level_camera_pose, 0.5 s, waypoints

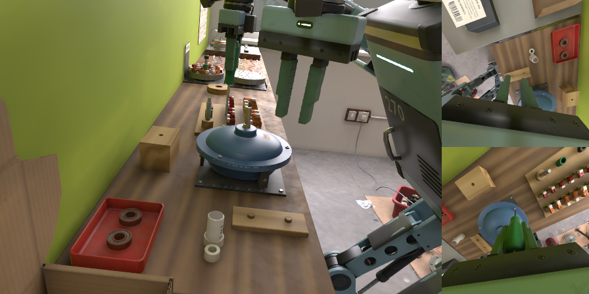R 40 150 811, 0 100 0, 34 0 94, 27. L 108 129 416, -1 100 1, -84 -1 55, 22. Base. Camera 387, 4 42 91, 100 -9 0
R510538453500600500534500594027 L527532354499600501416499555022 B500500500

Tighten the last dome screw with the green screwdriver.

R510537453500600500433501574000
